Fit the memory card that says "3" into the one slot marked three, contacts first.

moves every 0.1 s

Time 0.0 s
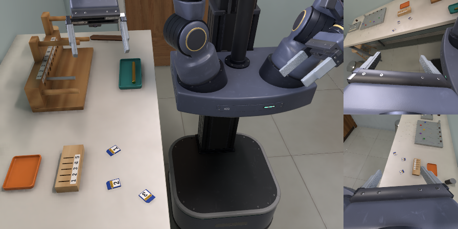C541 R458600417520563425406491467110e513531486 L570609407427559467492541591110e640536489

hold
R502500497500497503500
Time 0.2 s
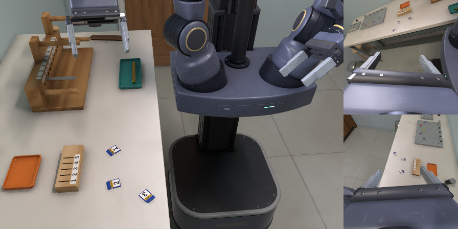C541 R458600417520563425406491467110e513531486 L570609407427559467492541591110e640536489

R504500492499492508495
R506500487498487514500
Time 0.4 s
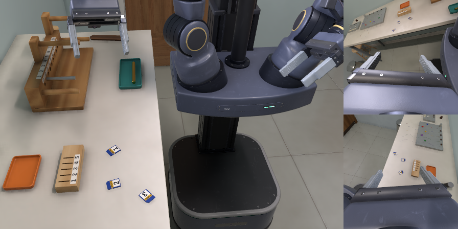C541 R459600415521564426408486462105e513531487 L570609407427559467492541591110e640535489

R509501482498482518495
R510503479498479520500
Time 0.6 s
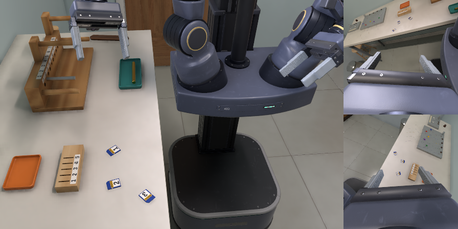C541 R461600411522566428419472449100e512531488 L570609407427559467492541591110e640535489

R511504476497477522495
R511506476496476523500
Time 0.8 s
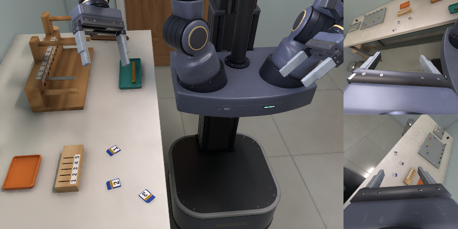C541 R464602406523568430434459438095e509532489 L570609407427559467492541591110e640535489

R512507476496475522495
R512509475496474522500
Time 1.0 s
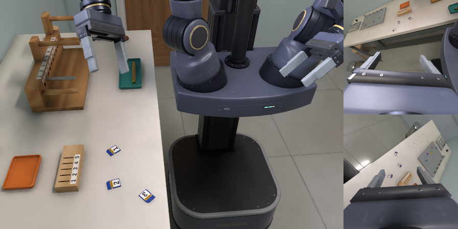C541 R466603401525570433454448428090e506532489 L570609407427559467492541591110e640535489

R511510475496474522494
R511511477495475521500
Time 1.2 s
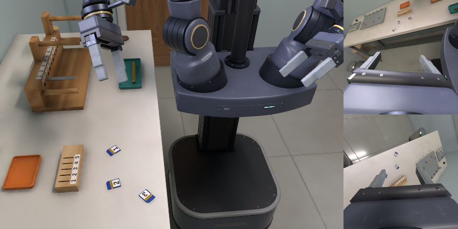C541 R468606396526572435476440424084e501532488 L570609407427559467492541591110e640536489

R511512477495475520495
R511513477495474520500
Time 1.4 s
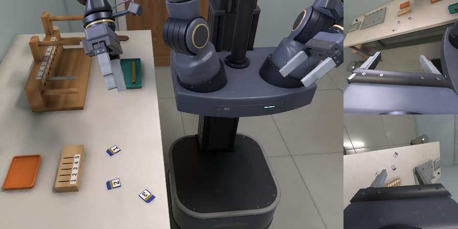C541 R471608391528573438499435424079e497532486 L570609407427559467492541591110e640536489

R510514477495474520495
R511515478494474519500
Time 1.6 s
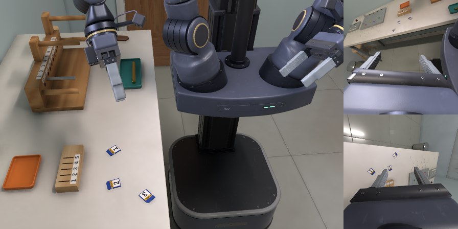C541 R473611386529575440523434428074e492532482 L570609407427559467492541591110e640536489

R511516479494474519495
R510517480494473519500
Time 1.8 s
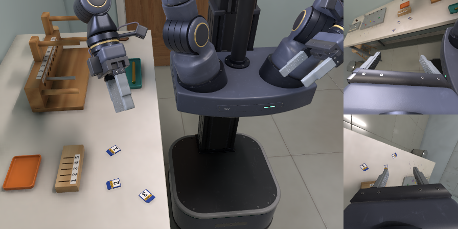C541 R475615382530576443544435438069e488533478 L570609407427559467492541591110e640536489

R509518480494473518495
R509520480494472517500
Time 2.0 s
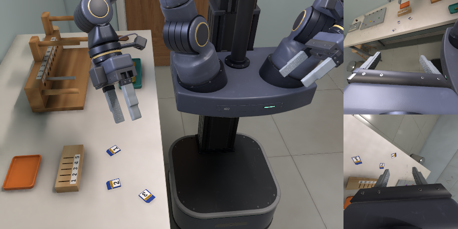C541 R477619377532578445563440451064e484534474 L570609407427559467492541591110e640536489

R509520481494472517495
R509520483493472517500
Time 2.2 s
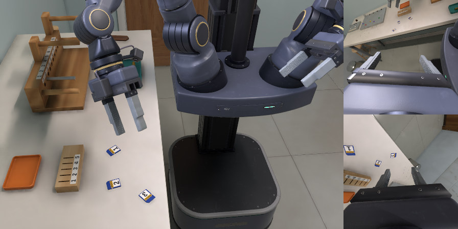C541 R479623373533579448578446468059e481535468 L570609407427559467492541591110e640536489

R508521484493472517494
R508522484493471516500
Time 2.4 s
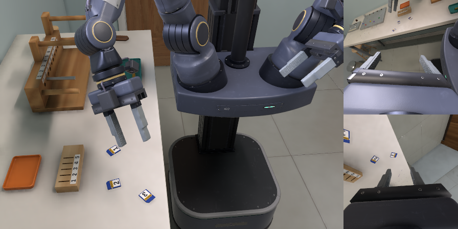C541 R481628370534580451588455487053e478537463 L570609407427559467492541591110e640536489

R507522486493472515495
R507523487492471515500
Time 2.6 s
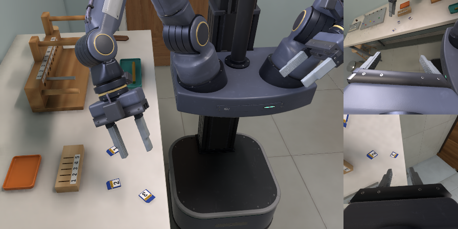C541 R482633367535582454593465508048e475539457 L570609407427559467492541591110e640536489

R506523489492471515495
R505523490492471514500e483514479
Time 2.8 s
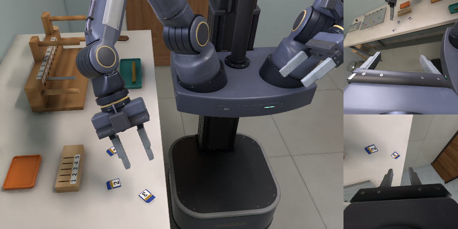C541 R483638364536583457592475530043e472541453 L570609407427559467492541591110e640536489

R505524491492470514495
R503522492492472512500
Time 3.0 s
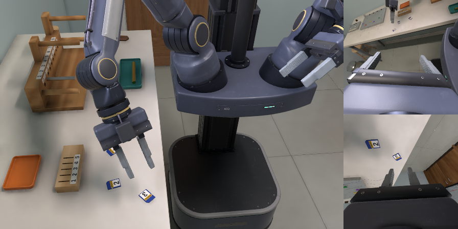C541 R484643362537584460586486550038e469544448 L570609407427559467492541591110e640535489

R503520494493475510500
R503516497494480508500
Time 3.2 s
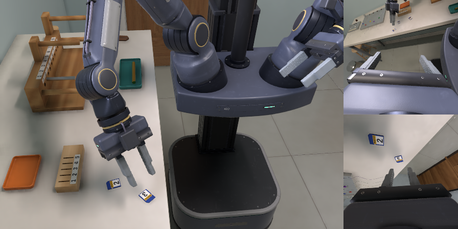C541 R485647361538584462577494564038e466547445 L570609407427559467492541591110e640535489

R502512499495485507500
R501512499497491504500 L501499502
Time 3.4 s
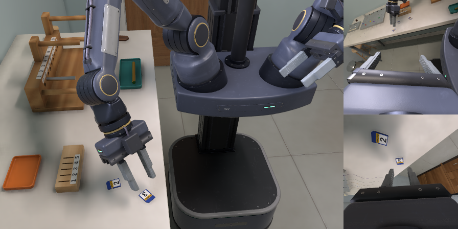C541 R485649361538585463570499571038e465549443 L570609407427559467492541591110e640535489

R501515499
R501515500
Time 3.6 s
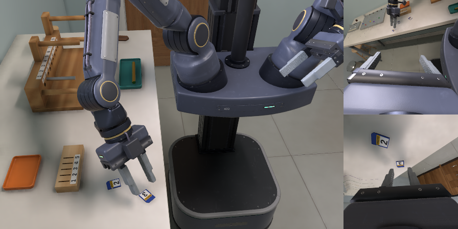C541 R485653360539585464569500572038e463551441 L570609407427559467492541591110e640535489

R501511501
R501506501
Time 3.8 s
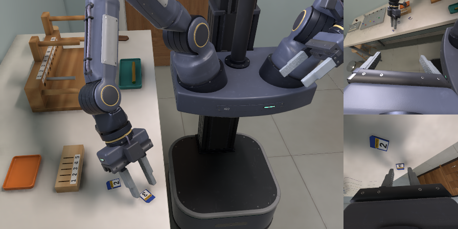C541 R485655360539585463569500572038e462552440 L570609407427559467492541591110e640535489

hold
hold
R500499501
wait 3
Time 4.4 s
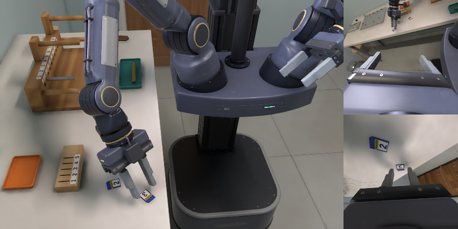C541 R485655360539585463569500572038e462552439 L570609407427559467492541591110e640535489

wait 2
R501498502
hold
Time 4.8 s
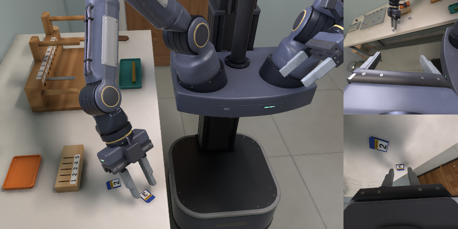C541 R485655360539585463569500572038e462552439 L570609407427559467492541591110e640535489

hold
hold
R500503500500499501500
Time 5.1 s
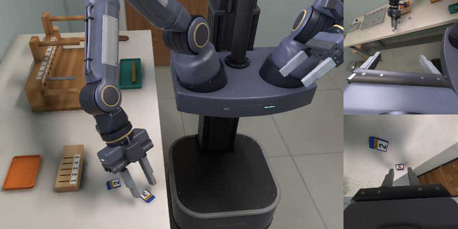C541 R485655360538585463569500572038e462552440 L570609407427559467492541591110e640535489

R500506500
R500507500
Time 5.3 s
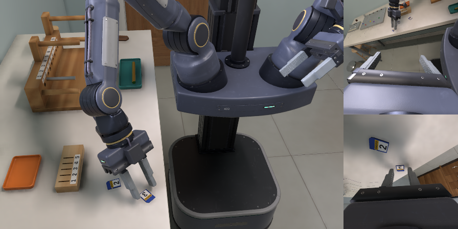C541 R485656360538585464569500573038e462553439 L570609407427559467492541591110e640535489

R500505501
hold
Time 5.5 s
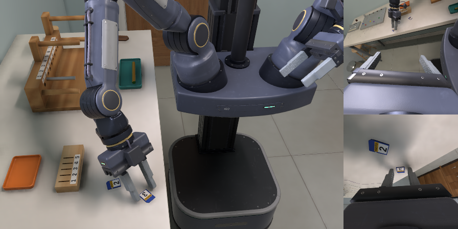C541 R485658360538585464569500573038e462554438 L570609407427559467492541591110e640535489

hold
hold
R500499501499500500475
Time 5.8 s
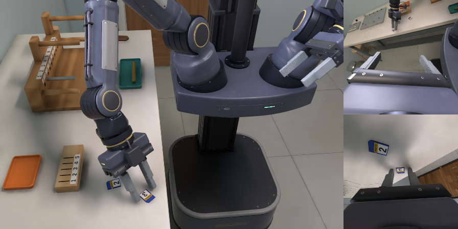C541 R485658360538585464569500573038e461554438 L570609407427559467492541591110e640535489

hold
hold
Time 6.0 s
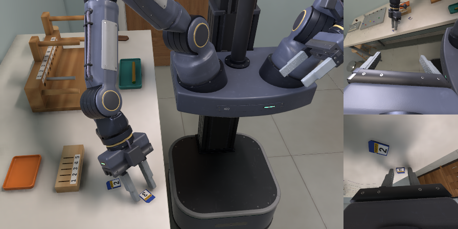C541 R485658360538585463569501573038e461554438 L570609407427559467492541591110e640535489

hold
hold
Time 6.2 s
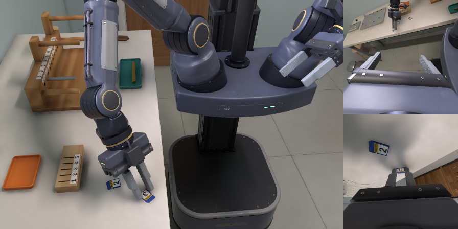C541 R485658360538585463569501573023e461554438 L570609407427559467492541591110e640535489

hold
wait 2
R500493501501501499500
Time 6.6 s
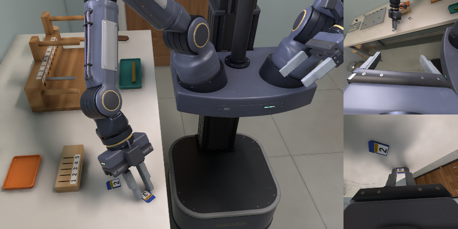C541 R485658360538585463569501573023e461554438 L570609407427559467492541591110e640535489

R499487501501503498500
R498485501502508496500
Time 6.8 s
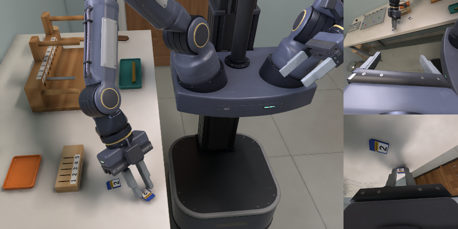C541 R485655360539585463570499571023e462553439 L570609407427559467492541591110e640535489

R497488502504514493500
R496489503506519489500
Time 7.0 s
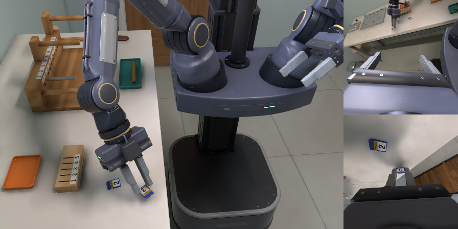C541 R484653360539584462576494565023e463551441 L570609407427559467492541591110e640535489

R495488503507524486500
R493487503507526484500
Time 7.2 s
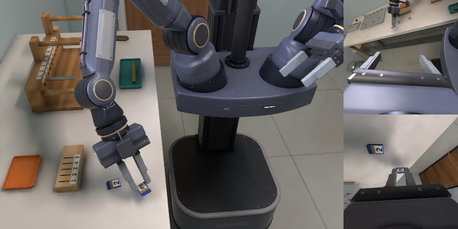C541 R483651361540582460584484551023e463550443 L570609407427559467492541591110e640535489

R492487503508527484500
R489487504508526484500
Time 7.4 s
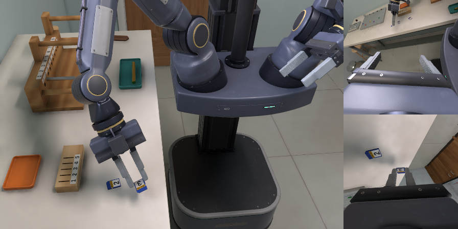C541 R481648361542580456590471533023e464549445 L570609407427559467492541591110e640535489

R488488505508526483500
R487489505507526483500
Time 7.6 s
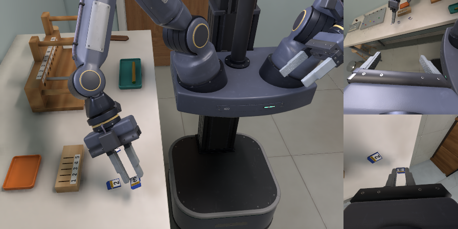C541 R479646362542578453590459513023e464548447 L570609407427559467492541591110e640535489

R487490505507526483500
R486490506508526483500
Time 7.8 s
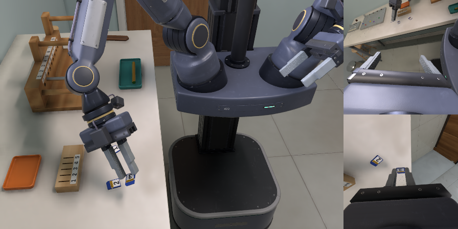C541 R476644363543575449585448495023e464547449 L570609407427559467492541591110e640535489

R485491506508526482500
R485492506507525482500
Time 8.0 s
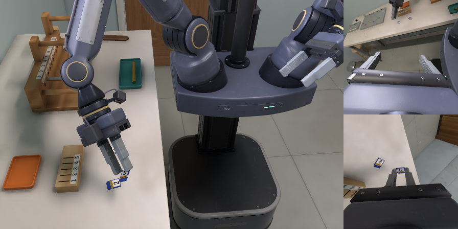C541 R473642364542573446575439476023e465546450 L570609407427559467492541591110e640535489

R483492506507526482500
R483492506507525482500
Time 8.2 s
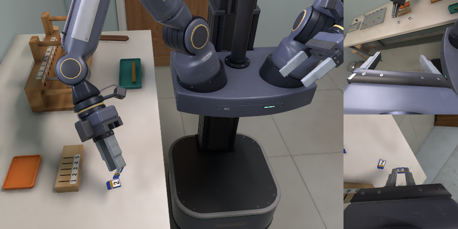C541 R469641365541571442561432460023e465545452 L570609407427559467492541591110e640535489

R483493507507525481500
R483495507507525481500
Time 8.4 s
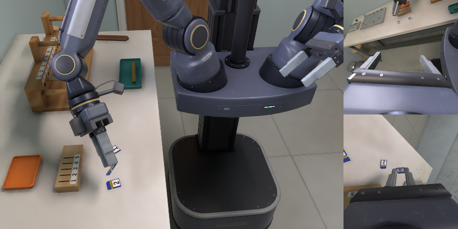C541 R466640366540568439543427447023e466545453 L570609407427559467492541591110e640535489

R482495507507525481500
R482495506506525480500
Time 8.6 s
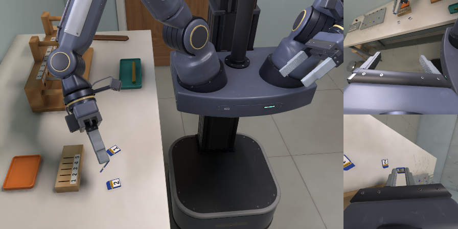C541 R462639367538566435523426437023e466544454 L570609407427559467492541591110e640535489

R482496506506525480500
R482498507506524480500
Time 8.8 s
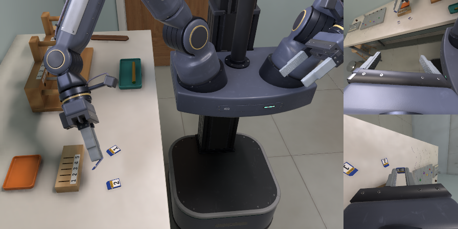C541 R458638368535564432500427431023e466544455 L570609407427559467492541591110e640535489

R483498507505524480500
R483498506504524479500
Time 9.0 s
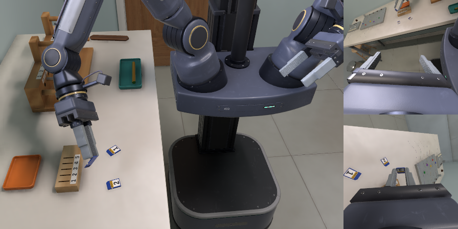C541 R455638370532562429478432430023e466544455 L570609407427559467492541591110e640535489

R483499506504524479500
R484500506504523479500
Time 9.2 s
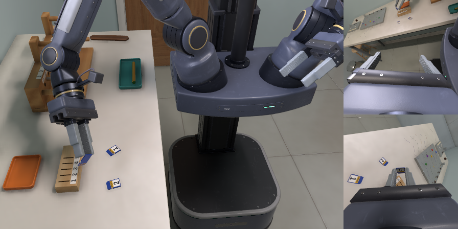C541 R451638370529560425456439434023e466544456 L570609407427559467492541591110e640535489

R484501506504523479500
R485501506504524478500
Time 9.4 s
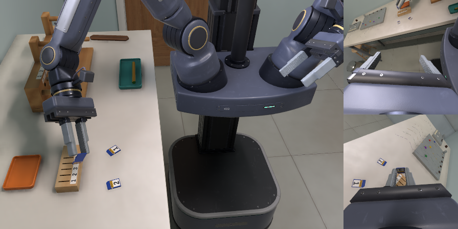C541 R448638371525558423437449441023e465544456 L570609407427559467492541591110e640535489

R486502506503524478500
R487503505502524478500
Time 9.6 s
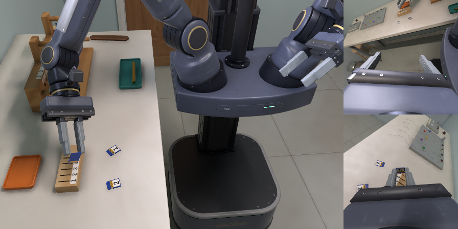C541 R445638372521557420421462452023e465544456 L570609407427559467492541591110e640535489

R488504505502523478500
R490504504501520481500
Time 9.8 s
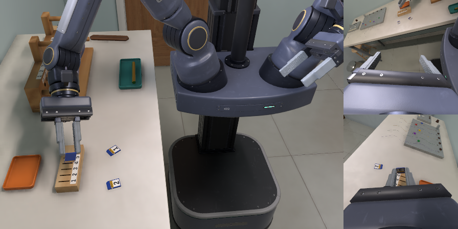C541 R442640373517555418409476466023e464545456 L570609407427559467492541591110e640535489

R492503504501518483500
R494503503501515486500
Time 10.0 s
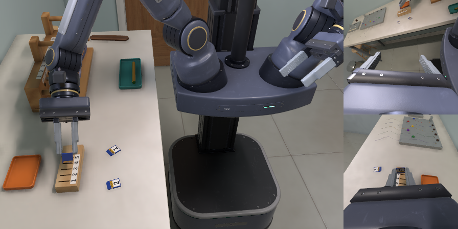C541 R440640374513554417403488478023e464545456 L570609407427559467492541591110e640535489

R496503502500511489500
R495506502500506494500
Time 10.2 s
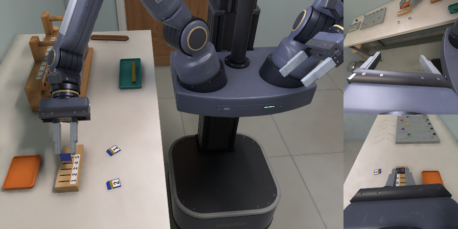C541 R439641374510553416401497486023e464545456 L570609407427559467492541591110e640535489

R494509503500502498500
R495509503
